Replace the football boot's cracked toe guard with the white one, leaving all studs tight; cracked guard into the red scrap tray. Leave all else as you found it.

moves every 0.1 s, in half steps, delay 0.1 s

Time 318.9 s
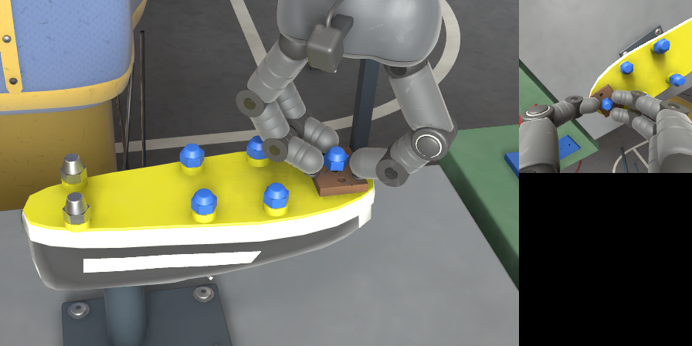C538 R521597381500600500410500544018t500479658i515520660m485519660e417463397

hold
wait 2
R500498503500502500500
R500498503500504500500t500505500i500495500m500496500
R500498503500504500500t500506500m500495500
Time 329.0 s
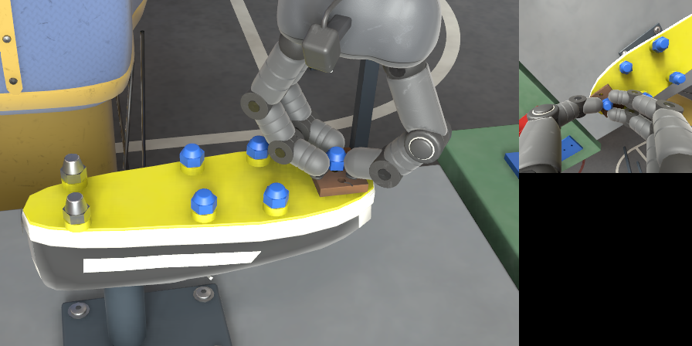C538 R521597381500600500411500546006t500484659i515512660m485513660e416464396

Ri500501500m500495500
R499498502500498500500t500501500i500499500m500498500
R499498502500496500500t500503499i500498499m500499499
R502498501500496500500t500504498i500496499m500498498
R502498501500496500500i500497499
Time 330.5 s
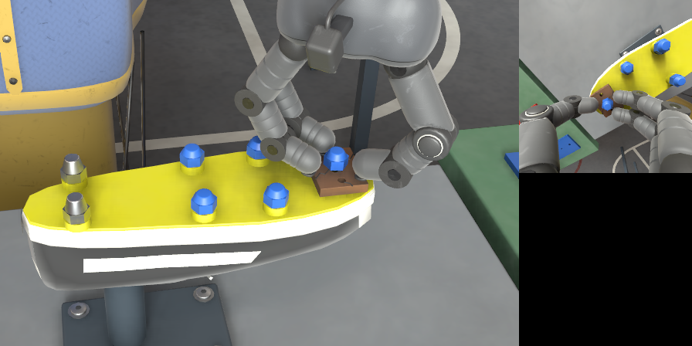C538 R521597381500600500410500543021t500477658i515520660m485521660e417464396

R499498502500506500500t500505500i500496500m500496500
Rt500506500i500495500m500495500
Ri500495500m500495500
Rt500504500i500495500m500495500
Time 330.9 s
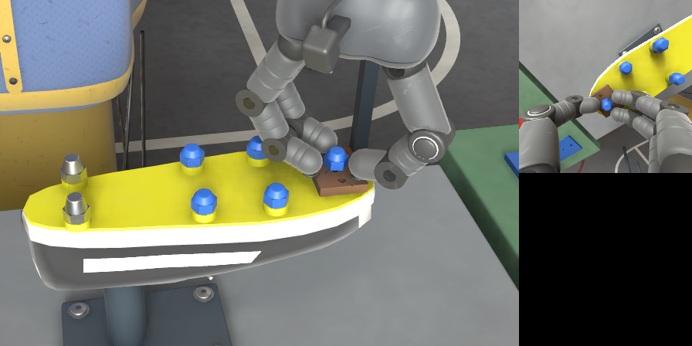C538 R520597380500600501411500546013t500482658i515517660m485517660e416464396

Ri500495500m500495500
Rt500499500i500495500m500495500
Rt500498500i500495500m500494500
Ri500495500m500494499
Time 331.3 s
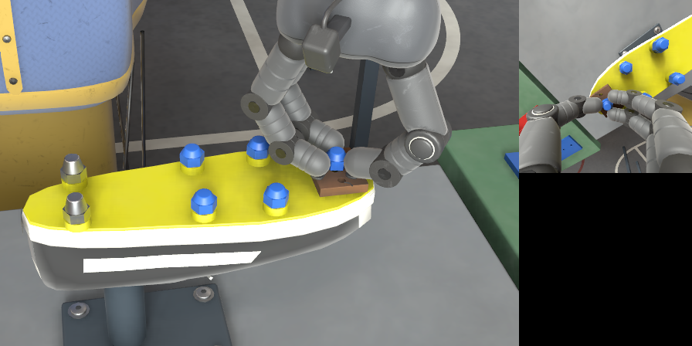C538 R520597381500600501411500546006t500483659i515511660m485512661e416464396

Rt500501500i500500499m500499499
R502498501497498500500t500503499i500499499m500498498
R502498501499496502500t500505498i500498498m500497497
R500498503500496500500t500503498m500497498
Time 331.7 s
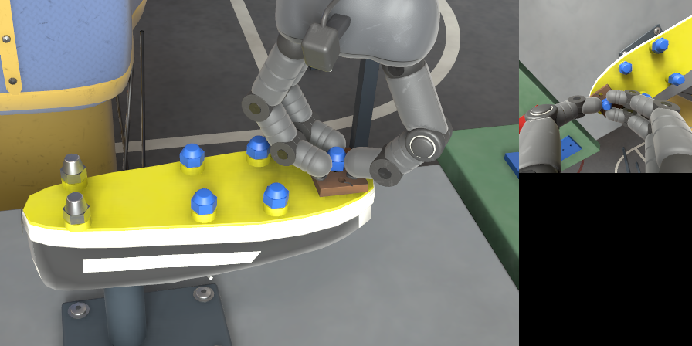C538 R520597381500600500411500545005t500484658i515510660m485511661e416464396

Rt500500499i500499500m500499500
R499498502500498500500t500498501i500501501m500501501
Rt500496501i500503501m500503501
Rt500495500i500504500m500504500
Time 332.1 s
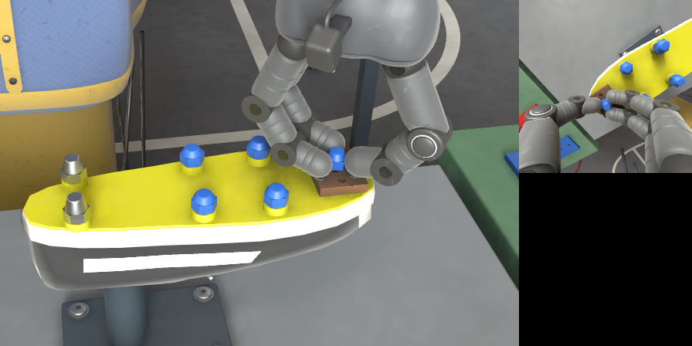C538 R520597381500600500410500543007t500482659i515511660m485512661e417463396

Rt500495500i500505500m500505500
Rt500496500i500509500m500509500
Rt500499500i500507500m500509499
Rm500506499
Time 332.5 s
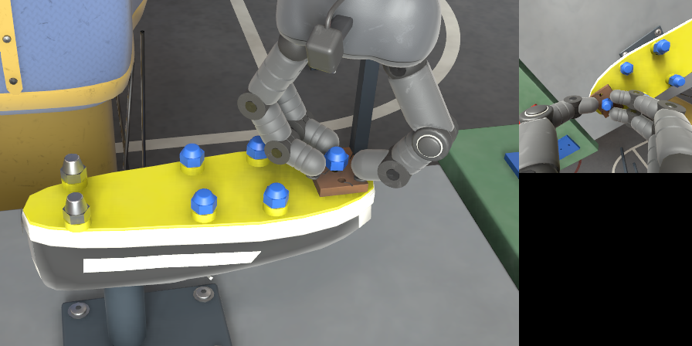C538 R520597381500600500410500543019t500477659i515518660m485519661e417463396

Rm500501500
hold
Rm500498500
R500498503500504500500
R500498503500506500500t500505500i500495500m500496500
Rm500495500
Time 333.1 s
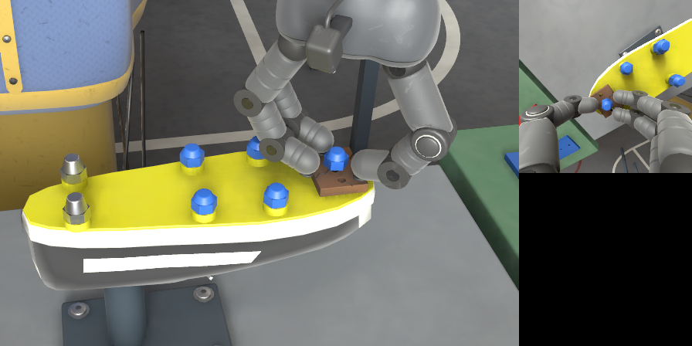C538 R520597381500600500410500544021t500478658i515521660m485521660e417464396

R500496503500502500500i500495500m500495500
Rt500503500i500495500m500495500
Rt500503500i500495500m500495500
Rt500503500i500495500m500495500
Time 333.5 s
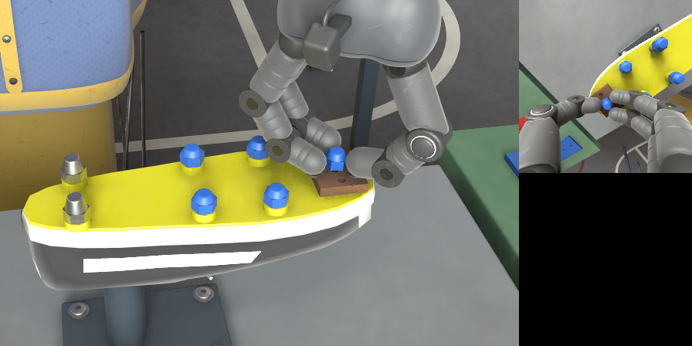C538 R521597381500600500411500546010t500483659i515515660m485516660e417464396

Rt500499500i500494500m500495500
Rt500498500i500500499m500495500
Rt500500499i500499499m500499499
R502500501498496499500t500504498i500498498m500499498
Rt500505498i500497498m500499498
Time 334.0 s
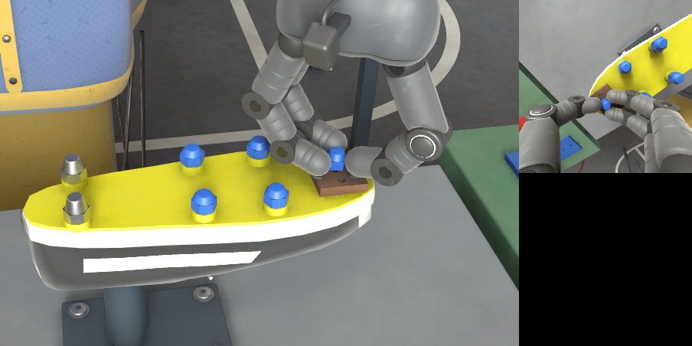C538 R520597381500600500411500546006t500483659i515511660m485511661e417464396

R500498503500496500500t500503499i500498499
Rt500499500i500499500m500499500
R499498502500498500500t500497501i500501501m500501501
Rt500496500i500503500m500502500
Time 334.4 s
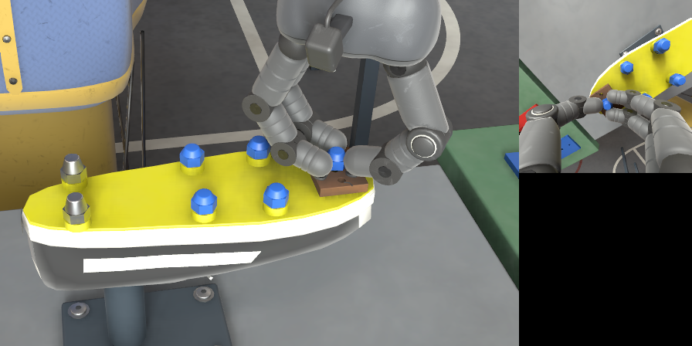C538 R521597381500600500410500543005t500484658i515511660m485511660e416463396

Rt500496500i500504500m500504500
Rt500495500i500505500m500505500
Ri500507500m500509500
Rt500498500m500507500
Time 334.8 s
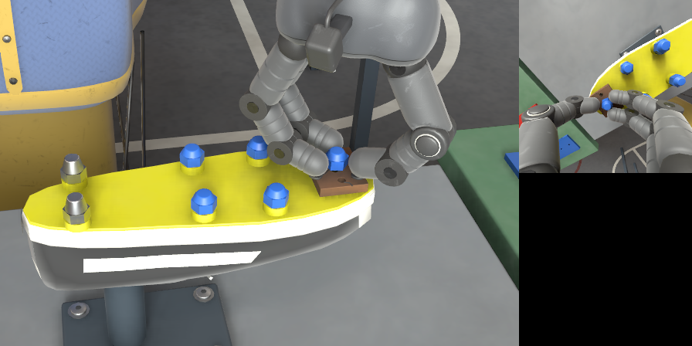C538 R521597381500600500410500543013t500479658i515515660m485515660e416463396

Rm500504500
hold
hold
R500498503500504500500t500501500
R502498501500506500500t500506500i500495500m500496500
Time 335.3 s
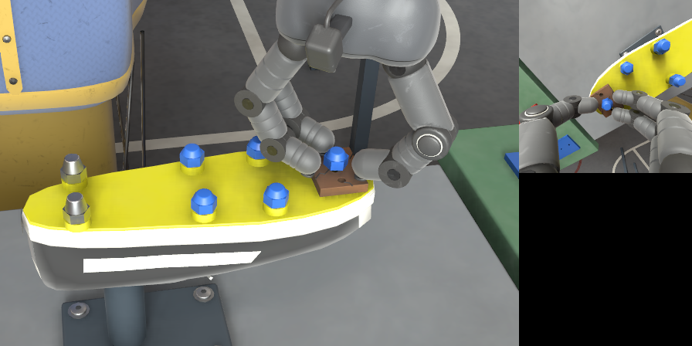C538 R520597381500600500410500543021t500477658i515520660m485521660e416463396

R502498501500504500500m500495500
R500498503500502500500i500495500m500495500
Rt500503500i500495500m500495500
Rt500503501i500495500m500495500
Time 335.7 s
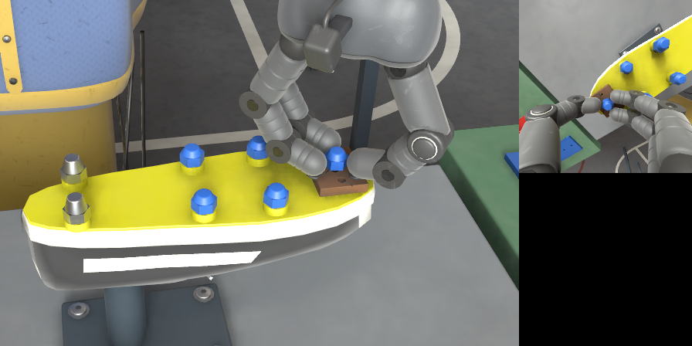C538 R521597381500600500411500546010t500483658i515515660m485516660e417464396

Rt500503500i500495500m500495500
Rt500499500i500499500m500495500
Rm500495499
Rt500501499i500498499m500499499
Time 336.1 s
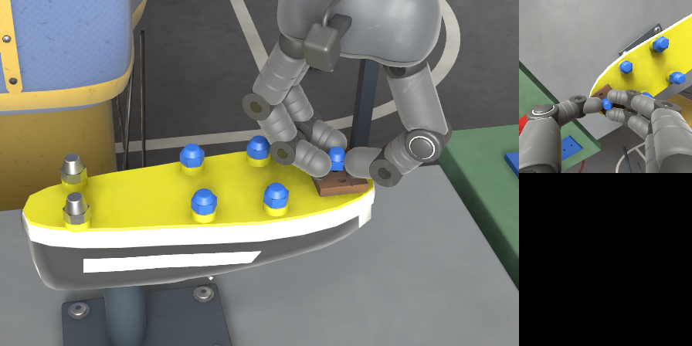C538 R521597381500600500411500546006t500484659i515512661m485512661e417464396

R500498503500496500500t500503499i500497499m500499499
Rt500505498i500496498m500498498
R502498501500496500500t500503499i500497499m500498499
Rt500500499i500499500m500499500
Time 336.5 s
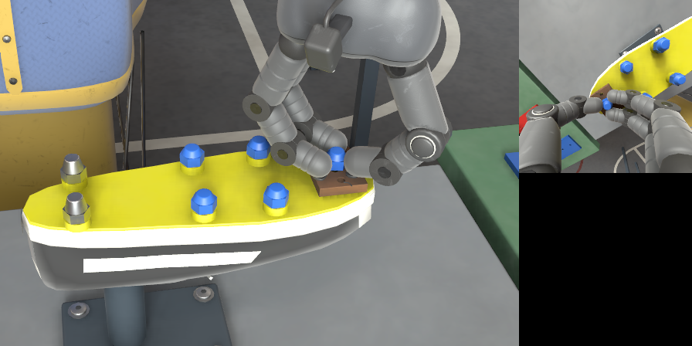C538 R521597381500600500410500544004t500485658i515512661m485511660e417464396

Rt500498500i500501500m500501500
R499498502t500496500i500503500m500502500
Rt500496500i500504500m500504500
Rt500495500i500505500m500505500
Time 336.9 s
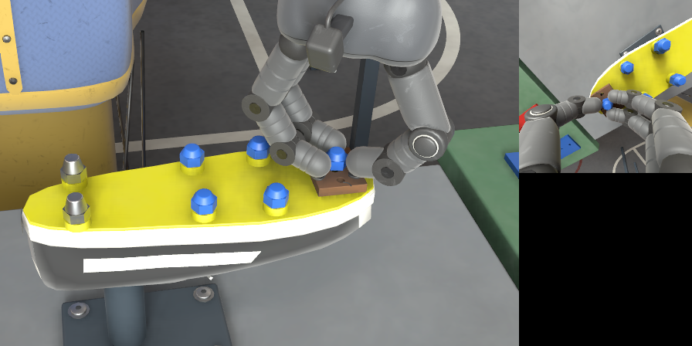C538 R521597381500600500410500544008t500482658i515513661m485513660e417464396

Rt500496500i500508500m500509500
Ri500506499
Rt500499500m500504499
Ri500501500m500501500
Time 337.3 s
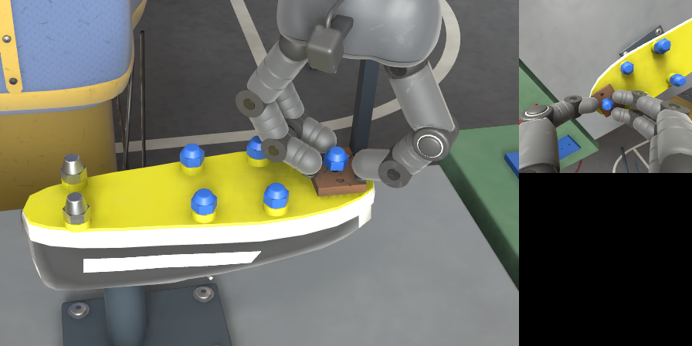C538 R521597381500600500410500544020t500478658i515521660m485521660e417464396

Rm500499500
hold
R500498503500502500500
R500498503500506500500t500504500i500495500m500496500
Rt500505500m500495500
R499496502i500495500m500495500
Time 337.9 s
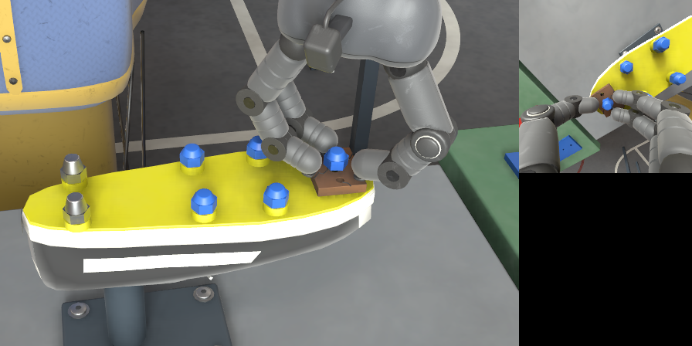C538 R521597381500600500411500546017t500480658i515519660m485519660e417464396

Rt500503500i500495500m500495500e502498507
Rt500503500i500495500m500495500
Rt500503500i500495500m500495500
Rt500504500i500494500m500495500
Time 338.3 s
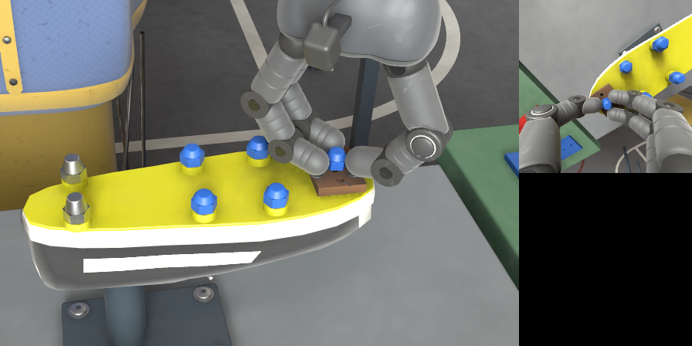C538 R521597381500600500411500546007t500484659i515513661m485513660e417463397

Rt500499500i500500499m500495500
Rt500500499i500499499m500499499
Rt500502498i500498498m500498498
R500500503500498500500t500504497i500496498m500498497
R500498503500496500500t500503498i500497498m500498498
R499498502500496500500t500503499i500497499m500497499
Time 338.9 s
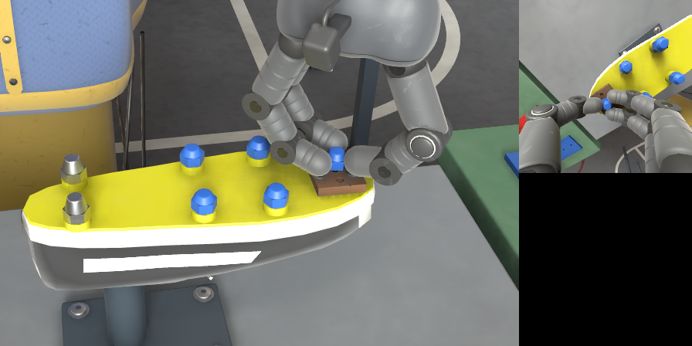C538 R521597381500600500411500545004t500485658i515511660m485511660e417463397

Rt500501500i500499500m500499500
R500498503500498500500t500500501i500500501m500500501
Rt500498500i500502500m500502500
Rt500497500i500503500m500503500
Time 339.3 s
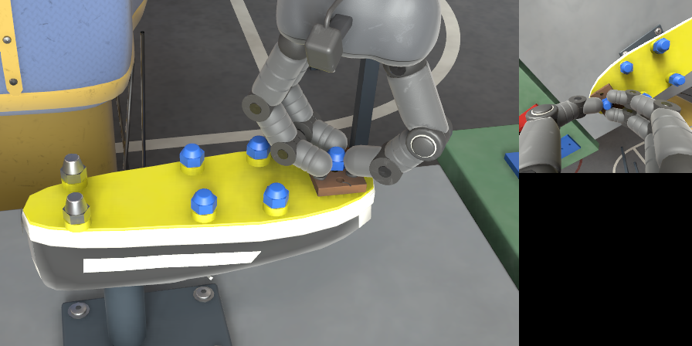C538 R521597381500600500410500543005t500484658i515511661m485511660e417463397

Rt500496499i500504499m500504499
R499498502t500494500i500509500m500509500
Rt500497500m500508500
Ri500505500m500505500
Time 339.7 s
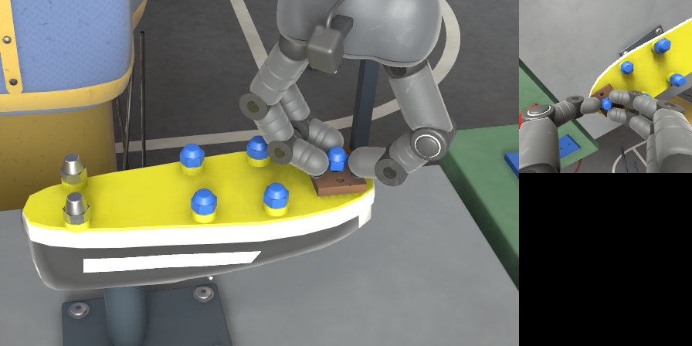C538 R521597381500600500410500543014t500480658i515516660m485516660e417463397

hold
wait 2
R502498501499504502500
R502498501499506502500t500505500i500496500m500496500
R500498503498506499500t500506500i500495500m500495500
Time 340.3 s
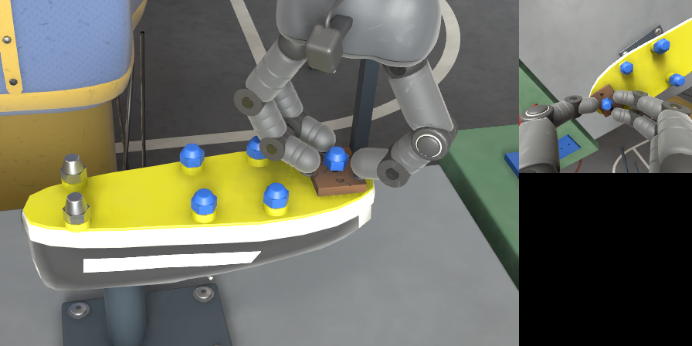C538 R521597381500600500411500545020t500479658i515521660m485520660e417463397

Ri500495500
Rt500503500i500495500m500495500
Rt500502500i500495500m500495500
Rt500498500i500495500m500495500
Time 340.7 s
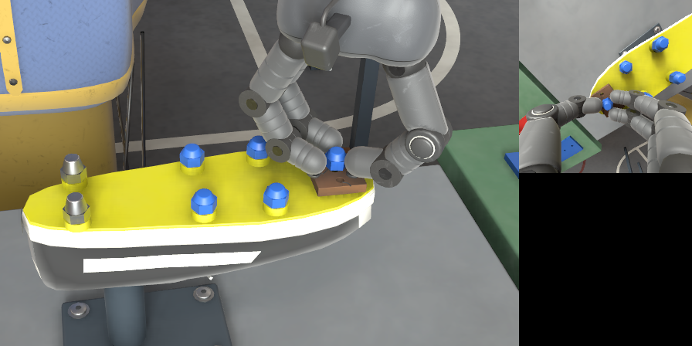C538 R521597381500600500412500547009t500484658i515515660m485515660e417463397

Ri500495500m500495500
Rt500500499i500500499m500500499
R500498500500498500500t500503499i500499499m500499499
R502498501500496500500t500505498i500498498m500498498
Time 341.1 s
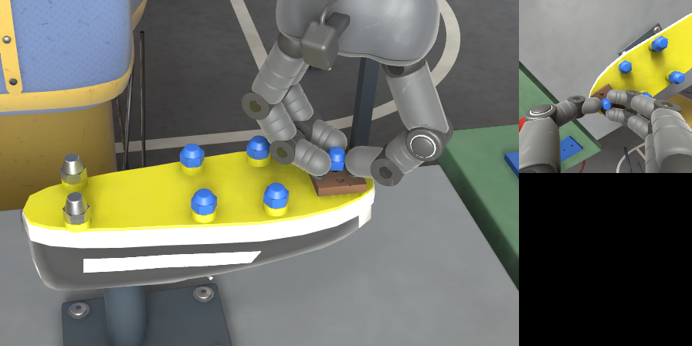C538 R521597381500600500411500546007t500483658i515512660m485512660e416463397

R500498503500496500500
R500498503500496500500t500501499i500499499m500499499
Rt500499500i500499500
R499498502500498500500t500498500i500501500m500501500
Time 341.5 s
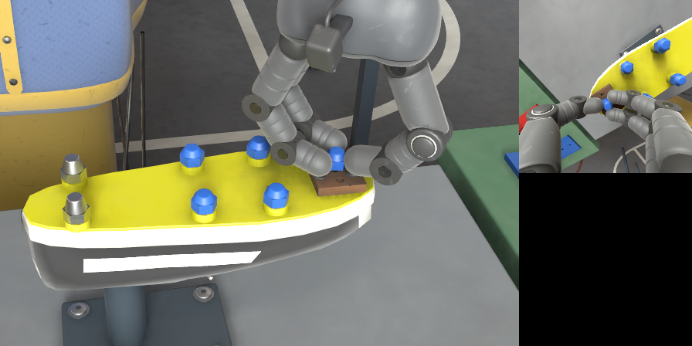C538 R521597381500600500410500544005t500485657i515512660m485512660e417463397

Rt500497500i500503500m500503500
Rt500496500i500504500m500504500
Rt500495500i500505500m500505500
Ri500506500m500507500
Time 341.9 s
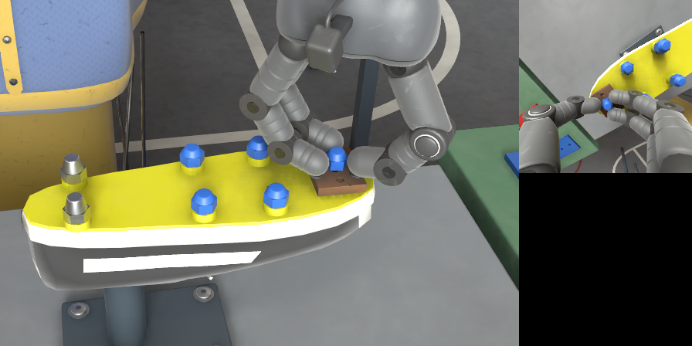C538 R521597381500600500410500543013t500480658i515516660m485516660e417463397

Rt500498500
Rt500499501
Rm500501500
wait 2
R500498503500504500500
